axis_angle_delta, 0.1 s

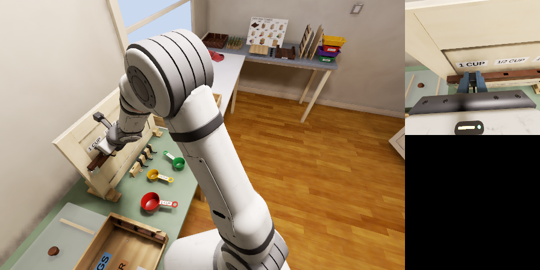R 539 403 301, 41 66 -63, 85 -53 0, 15. Base. Camera 2 131 838, 67 -17 -72, -24 -97 0

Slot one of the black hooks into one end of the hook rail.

position: 0.3 0.4 0.0; gripper: 0.0
base: 0.0 0.0 0.0
